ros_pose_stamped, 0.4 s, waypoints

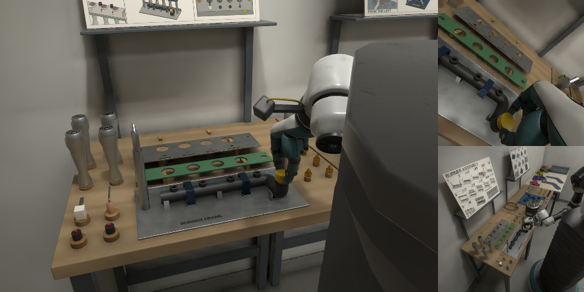R 237 -342 74, 0 0 -100, 62 -79 0, 12, tips 15 27 124, 15 65 125, 7 45 63, -10 43 56, -22 42 51. Base. Camera 147 198 393, 35 -83 -44, -93 -38 -2
pose: {position: {x: 0.2374, y: -0.3419, z: 0.0744}, orientation: {x: -0.946, y: -0.325, z: 0.001, w: 0.001}}
gripper: {position: 0.0123}
thumb: {thumb_x: 0.0153, thumb_y: 0.0275, thumb_z: 0.1237}
index: {index_x: 0.0154, index_y: 0.0647, index_z: 0.1252}
middle: {middle_x: 0.0066, middle_y: 0.0449, middle_z: 0.0626}
ring: {ring_x: -0.0100, ring_y: 0.0430, ring_z: 0.0557}
little: {little_x: -0.0220, little_y: 0.0415, little_z: 0.0506}
base: {forward: 0.0000, left: 0.0000, turn_left: 0.000}

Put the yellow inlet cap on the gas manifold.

pose: {position: {x: 0.2364, y: -0.3423, z: 0.0688}, orientation: {x: -0.946, y: -0.325, z: 0.001, w: 0.001}}
gripper: {position: 0.0000}
thumb: {thumb_x: 0.0163, thumb_y: 0.0389, thumb_z: 0.1207}
index: {index_x: 0.0171, index_y: 0.0529, index_z: 0.1218}
middle: {middle_x: 0.0066, middle_y: 0.0451, middle_z: 0.0632}
ring: {ring_x: -0.0102, ring_y: 0.0432, ring_z: 0.0556}
little: {little_x: -0.0217, little_y: 0.0415, little_z: 0.0505}
base: {forward: 0.0000, left: 0.0000, turn_left: -0.001}
